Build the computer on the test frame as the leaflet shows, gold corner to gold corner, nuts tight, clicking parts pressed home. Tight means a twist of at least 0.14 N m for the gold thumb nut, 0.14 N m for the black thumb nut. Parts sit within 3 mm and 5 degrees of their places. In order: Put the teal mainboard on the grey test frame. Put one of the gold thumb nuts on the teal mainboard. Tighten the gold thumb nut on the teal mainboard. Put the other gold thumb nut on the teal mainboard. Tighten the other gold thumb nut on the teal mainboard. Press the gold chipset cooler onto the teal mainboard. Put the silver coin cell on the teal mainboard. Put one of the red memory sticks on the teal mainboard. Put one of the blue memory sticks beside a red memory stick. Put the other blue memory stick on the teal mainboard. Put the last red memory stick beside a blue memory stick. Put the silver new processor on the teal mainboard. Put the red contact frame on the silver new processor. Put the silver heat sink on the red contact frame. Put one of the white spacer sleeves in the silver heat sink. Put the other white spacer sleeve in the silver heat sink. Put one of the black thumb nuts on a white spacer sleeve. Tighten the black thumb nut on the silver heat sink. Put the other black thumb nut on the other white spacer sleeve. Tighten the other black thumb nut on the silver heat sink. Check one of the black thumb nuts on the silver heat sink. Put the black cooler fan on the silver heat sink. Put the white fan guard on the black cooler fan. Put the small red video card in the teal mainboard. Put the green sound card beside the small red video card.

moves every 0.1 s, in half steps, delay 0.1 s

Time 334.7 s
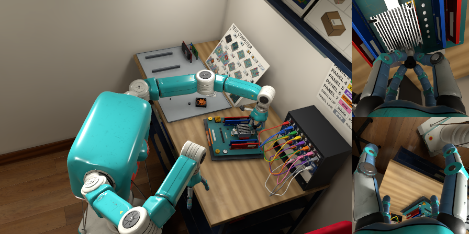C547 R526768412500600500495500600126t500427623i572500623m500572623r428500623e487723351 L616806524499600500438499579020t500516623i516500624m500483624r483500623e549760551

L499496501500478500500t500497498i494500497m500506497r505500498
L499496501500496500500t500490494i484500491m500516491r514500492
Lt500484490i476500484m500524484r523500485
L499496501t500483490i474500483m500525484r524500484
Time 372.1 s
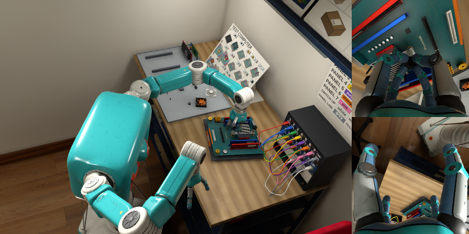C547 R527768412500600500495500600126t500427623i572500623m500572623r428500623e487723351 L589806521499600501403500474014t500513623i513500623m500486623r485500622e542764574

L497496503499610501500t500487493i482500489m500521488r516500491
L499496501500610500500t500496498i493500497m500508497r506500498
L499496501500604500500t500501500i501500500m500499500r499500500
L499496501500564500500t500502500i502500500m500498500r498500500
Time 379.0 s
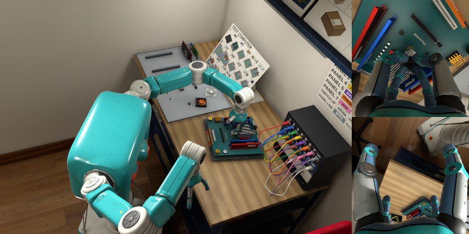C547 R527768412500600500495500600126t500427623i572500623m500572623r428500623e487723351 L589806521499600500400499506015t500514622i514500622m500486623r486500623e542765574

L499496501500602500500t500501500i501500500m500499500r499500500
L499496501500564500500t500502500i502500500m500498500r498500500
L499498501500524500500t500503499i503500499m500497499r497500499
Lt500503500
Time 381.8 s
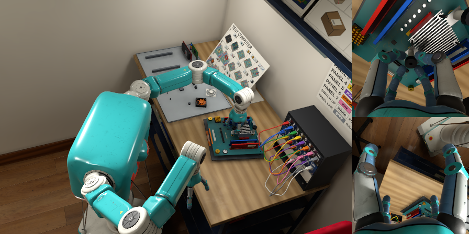C547 R527768412500600500495500600126t500427623i572500623m500572623r428500623e487723351 L589806522499600502597501523026t500520623i520500623m500480623r480500623e542763574

L499498499501390499500
L497498500501390499500
L501498507501388499500
L503502506500388500500t500499499i496500500m500503500
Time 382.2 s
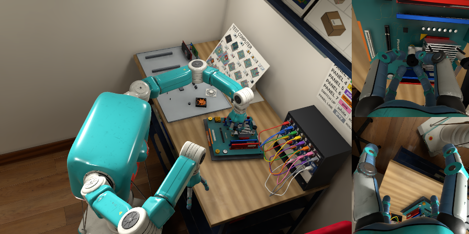C547 R526768412500600500495500600126t500427623i572500623m500572623r428500623e487723351 L589805521500600502549499587027t500521624i520500623m500480623r483500622e542762574

L500498500500390500500i495500500m500504500
L499494499500398500500i495500500m500504500
L499496501500436500500i495500500m500504500
Li499500499m500501499
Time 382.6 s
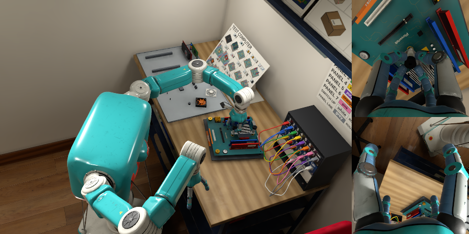C547 R526768412500600500495500600126t500427623i572500623m500572623r428500623e487723351 L589806522499600501469499595023t500520623i516500623m500483623r481500623e542762574

L499498501500496500500t500493497i489500494m500510495r510500496
L499498501t500487494i480500488m500519489r519500491
Lt500484492i475500484m500525485r523500487
L499496501500508500500t500487493
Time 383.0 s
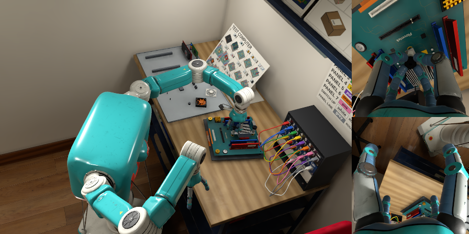C547 R527768412500600500495500600126t500427623i572500623m500572623r428500623e487723351 L589806522499600501459499591017t500515621i515500622m500484622r484500621e542762574

L499496501500548500500
L499496501500590500500
L499496501500606500500
L499496501500610500500m500523486
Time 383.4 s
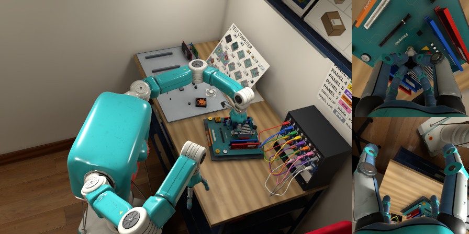C547 R527768412500600500495500600126t500427623i572500623m500572623r428500623e487723351 L589806522498600501494499600016t500514621i514500622m500485622r485500621e542762574

L499496501500610500500t500493497i484500491m500516492r514500493
L499496501499610501500t500493496i482500490m500517491r515500492
L499496501499610501500i483500491m500516491r514500493
L499496499500610500500
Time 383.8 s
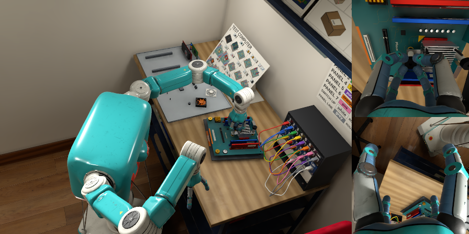C547 R526768412500600500495500600126t500427623i572500623m500572623r428500623e487723351 L589806522499600502570500572016t500515621i514500622m500485622r484500622e542763574

L497496500499610499500i482499490m500518490r516499491
L497496500497612500500i483499490m500516491r514499492
L497496500499612501500
L497496500500610500500
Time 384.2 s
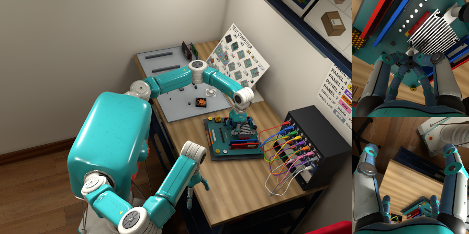C547 R527768412500600500495500600126t500427623i572500623m500572623r428500623e487723351 L589806522499600501600501496016t500515621i514500622m500485622r484500622e542763574

L497496500500610500500m500517491r516499492e499496501
L497496500499610501500t500490495i480499488m500519489r518499490
L497496500499610501500t500491496i483499490m500516491r516499492
L497496500499610501500t500490495i480499488m500518489r518499490
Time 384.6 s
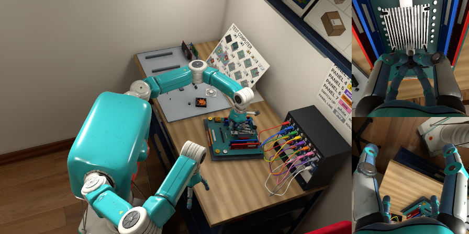C547 R527768412500600500495500600126t500427623i572500623m500572623r428500623e487723351 L590806522499600501563501423016t500515621i514500622m500486622r484500621e542763574

L497496500500610500500t500488493i478500486m500521487r520500488
L497496500500610500500t500487493i477500485m500522486r521500487
L496496501499610501500
L496496501499612501500
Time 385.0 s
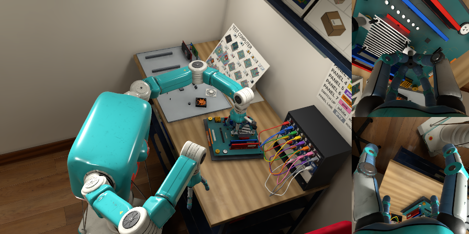C547 R527768412500600500495500600126t500427623i572500623m500572623r428500623e487723351 L590806522500600501485501401016t500515621i514500622m500486622r485500621e542764574

L496496501499610501500
L496496501499610501500
L497496500499612501500
L496496501500610500500
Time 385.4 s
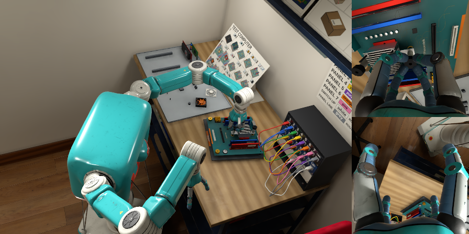C547 R527768412500600500495500600126t500427623i572500623m500572623r428500623e487723351 L590806522499600501416500445015t500515621i514500622m500486622r486500621e542764574

L496496501500610500500
L497496503499612501500t500491495i481500489m500517491r515500492
L497496503499610501500t500497498i493500497m500506497r505500497
L497496503500602500500t500501500i501500500m500499500r499500500
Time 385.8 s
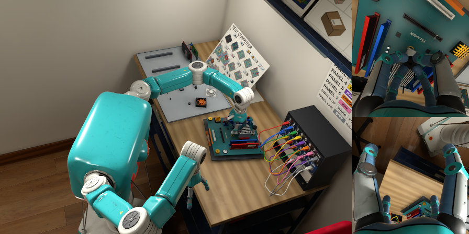C547 R527768412500600500495500600126t500427623i572500623m500572623r428500623e487723351 L590806521499600500404499527015t500515621i514500622m500486622r485500621e542765574

L497496503501564501500t500501500i501500500
L500498500
L501500499500504500500
Lt500499500
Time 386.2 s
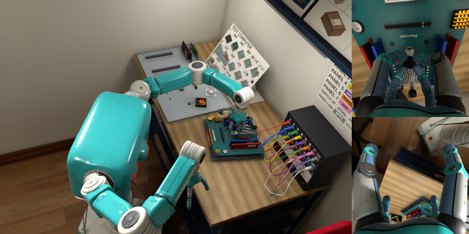C547 R526768412500600500495500600126t500427623i572500623m500572623r428500623e487723351 L589805522499600501428498569020t500516621i517500623m500482623r485500621e542765574

L500500500
L500500500499492501500m500503498
L500500500500452500500i498500499m500504498
L500500500501410501500r500500499
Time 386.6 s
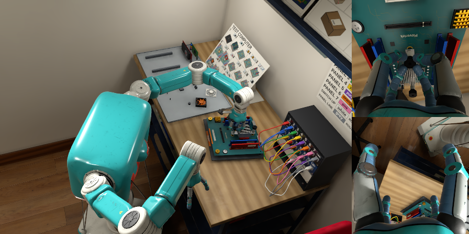C547 R526768412500600500495500600126t500427623i572500623m500572623r428500623e487723351 L589805522499600501427499568019t500515621i516500623m500483623r484500622e542765574

L500500503501392501500i499500500
L499498501500390500500
L499498501501390499500e497492503
L499498501501390499500
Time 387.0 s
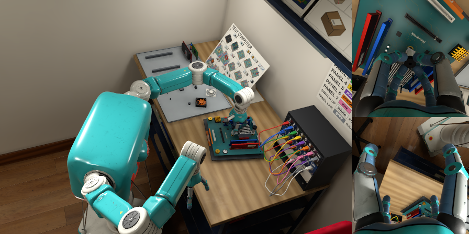C547 R527768412500600500495500600126t500427623i572500623m500572623r428500623e487723351 L589806522499600501400499500018t500516621i516500623m500484622r484500621e542765574

L499496501501390499500i499500499m500503498
L499498501500390500500
L499498501500388500500
L499498504501388499500i500500499r501500500
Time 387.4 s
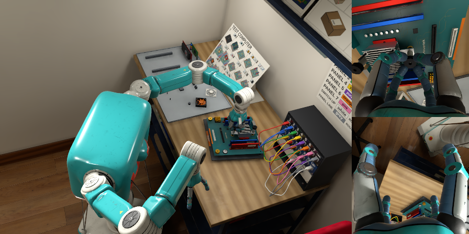C547 R526768412500600500495500600126t500427623i572500623m500572623r428500623e487723351 L589806521499600501433500426018t500516621i515500622m500484622r483500621e542764574

L499498501501388499500
L497496500501390499500i498500499m500504499
L497496500501390499500t500498499
L499498501500390500500
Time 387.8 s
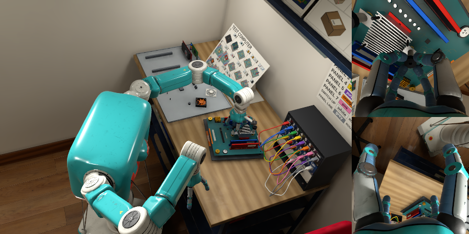C547 R527768412500600500495500600126t500427623i572500623m500572623r428500623e487722351 L589806522500600501512501401018t500516621i517500622m500484621r484500621e542763574

L499498501500390500500m500503499
L499498501501390499500i497500500r501500500
L499498501501390499500t500497499m500503499
L499498501501388499500
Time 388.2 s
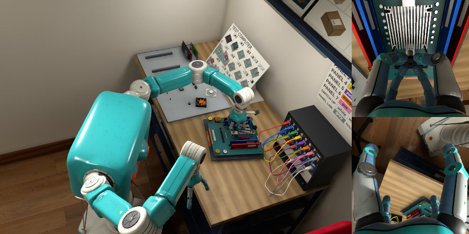C547 R526768412500600500495500600126t500427623i572500623m500572623r428500623e487722351 L589806522499600501581501442018t500516621i515500622m500485622r483500621e542763574

L497498500500388500500
L497498500500390500500
L499498501500390500500i498500499r502500500
L499498501501390499500
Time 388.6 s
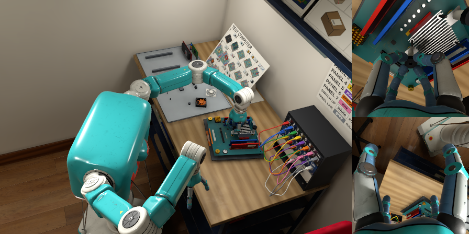C547 R527768412500600500495500600126t500427623i572500623m500572623r428500623e487722351 L589806522499600501597500523018t500516621i516500623m500485622r483500621e542763574

L499498501503390500500t500497498m500503499
L499498501500390500500r502500499e500492500
L499498501500388500500t500496498
L499498501503390500500t500500501i496500498r503500499
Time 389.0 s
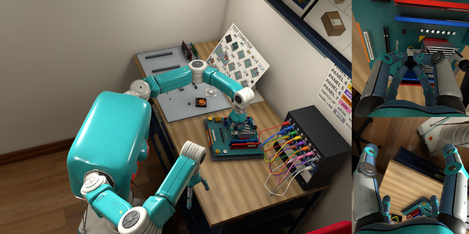C547 R526768412500600500495500600126t500427623i572500623m500572623r428500623e487723351 L589806522499600501548500588018t500516621i516500623m500484622r484500622e542762574

L499498501501390499500t500495498i487500493m500512494r512500495
L499498501500398500500t500489494i478500487m500520488r520500489
L499498501500436500500t500486492i476500485m500523486r522500487
Li477500486m500522487
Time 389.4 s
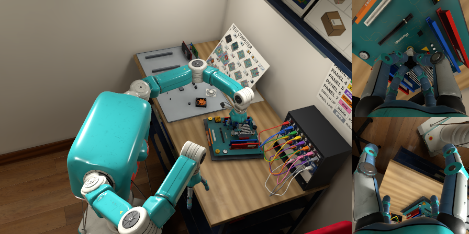C547 R526768412500600500495500600126t500427623i572500623m500572623r428500623e487723351 L589806522499600501469499595016t500515621i514500622m500485621r485500621e542762574

L499496501500496500500t500488493
hold
L499496501500508500500t500485491i474500482m500525483r525500484
L499496501500550500500t500481488i469500477m500530478r529500479
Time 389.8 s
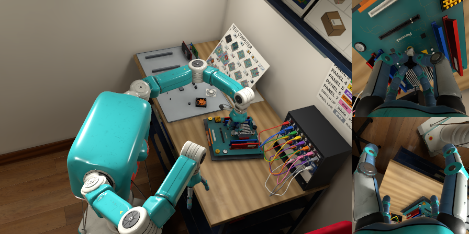C547 R527768412500600500495500600126t500427623i572500623m500572623r428500623e487723351 L589806522498600501459498591015t500514621i514500622m500486621r486500621e542762574

L499496501500594500500t500481487i468500475m500530477r530500477
L499496501499614499500t500481487
L499496501497616500500m500530477
L499496501499616501500
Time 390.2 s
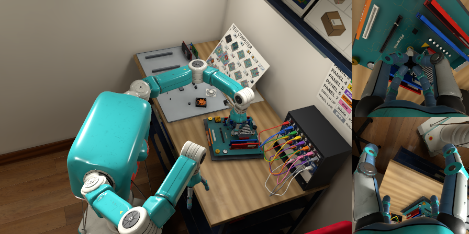C547 R527768412500600500495500600126t500427623i572500623m500572623r428500623e487723351 L589806522499600501517499599014t500514620i514500622m500486621r486500621e542762574

L499496501500616500500
L497496500500618500500t500483489i471500479m500528480r527500481
L499496501500618500500t500487492i475500484m500524485r523500485
L499496501499616501500t500484490i473500481m500526482r526500482
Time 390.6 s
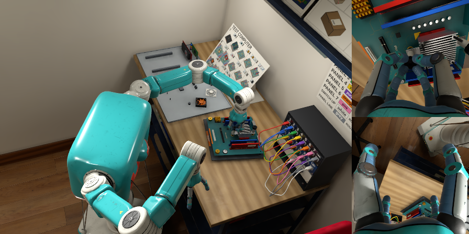C547 R527768412500600500495500600126t500427623i572500623m500572623r428500623e487723351 L589806522499600502587500549014t500514620i513500622m500486621r486500621e542763574

L497496500499616501500t500482488i470500477m500529478r529500479
L497496500499616499500t500481487i468500476m500531477r530500477
L499496501499618499500t500483489i471500479m500528480r527500480
L499496501499618501500t500485491i474500482m500525483r524500484
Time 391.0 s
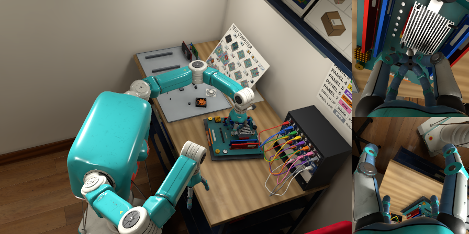C547 R527768412500600500495500600126t500427623i572500623m500572623r428500623e487723351 L589806522499600502593501463014t500514620i514500622m500486621r486500621e542763574

L497496500499616501500t500484490i473500481m500526482r526500482
L497496500499616501500t500485491i474500483m500525484r525500484
L497496500499616501500t500486492i475500484m500523485r523500485
L497496500499616501500t500487492i477500485m500522486r522500486
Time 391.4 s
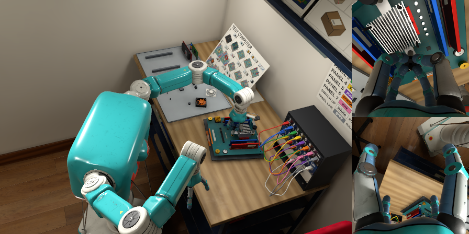C547 R527768412500600500495500600126t500427623i572500623m500572623r428500623e487723351 L590806522499600501530501405014t500514621i514500622m500486621r486500621e542764574

L497496503497618500500t500486492i475500484m500524485r523500485
L497496503499618499500
L497496500500616500500
L497496500499616501500t500483489i472500480m500526481r526500482
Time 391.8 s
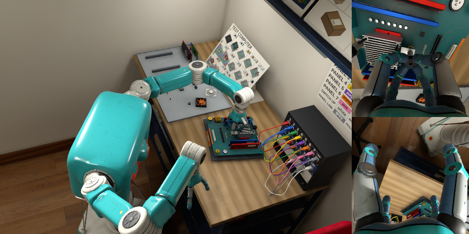C547 R527768412500600500495500600126t500427623i572500623m500572623r428500623e487723351 L590806522500600501444500417015t500514621i514500622m500486621r486500621e542764574

L499496501499618501500t500481488i469500477m500529478r529500479
L496496501500616500500t500480486i468500475m500530476r530500477
L496496501500616500500t500482489i471500479m500527480r527500481
L499496501499616501500t500482488i469500477m500529478r528500479
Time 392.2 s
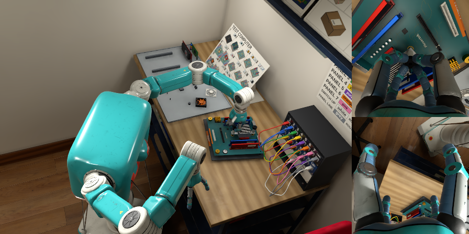C547 R527768412500600500495500600126t500427623i572500623m500572623r428500623e487723351 L590806522499600501400500491014t500514621i514500622m500486621r486500621e542765574

L499496501499610501500t500481487i468500475m500530476r530500477
L497496503500568500500
Lt500483489i471500479m500528480r527500481
L499496501501504501500t500482488i469500477m500529478r528500479
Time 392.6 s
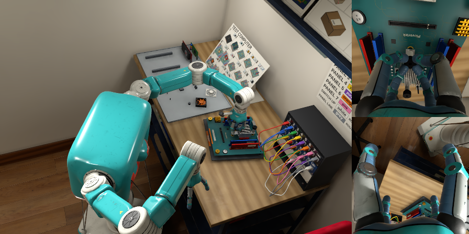C547 R527768412500600500495500600126t500427623i572500623m500572623r428500623e487723351 L589806522499600500419499559014t500514620i514500622m500486621r486500621e542765574

L499496501501502501500t500481487i468500475m500531476r530500477
hold
Lt500485491i474500483m500524483r523500484
Lt500495498i490500496m500509496r509500496
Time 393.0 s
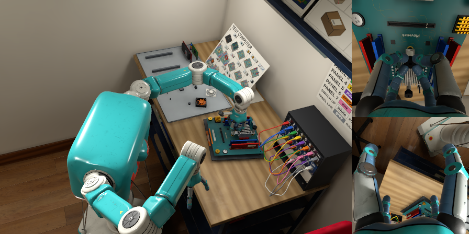C547 R527768412500600500495500600126t500427623i572500623m500572623r428500623e487723351 L589806522499600501420499560014t500514621i514500622m500486622r486500621e542765574

Lt500501500i501500500m500499500r499500500
Lt500501500m500499500r499500500
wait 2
L499500501500452500500
L499500501500402500500m500501499r500500499
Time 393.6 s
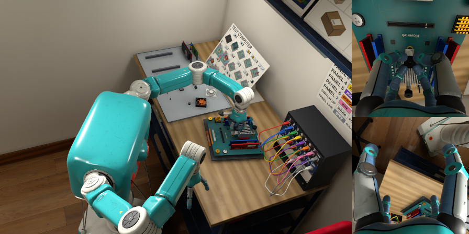C547 R526768412500600500495500600126t500427623i572500623m500572623r428500623e487723351 L589806522499600501420498561018t500516621i516500623m500484622r485500622e542765574

L497498500500386500500
L497498500501384499500t500499499i498500499m500502499
L499498501501384499500r501500499e500490500
L499498501500384500500t500502501i496500499r501500500
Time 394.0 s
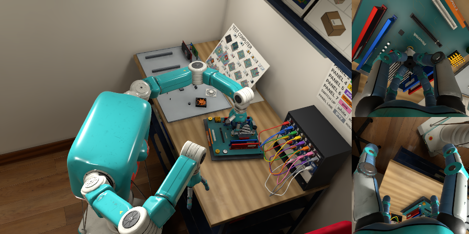C547 R527768412500600500495500600126t500427623i572500623m500572623r428500623e487723351 L589806522499600501401499485019t500516621i516500623m500483622r484500621e542765574

L499498501500384500500t500495499i487500494m500512495r510500496
L499498501500392500500t500488495i478500488m500520489r518500490
L499498501501432499500t500486492i477500485m500522486r522500487
L499498501500476500500t500490494i480500488m500518489r517500490
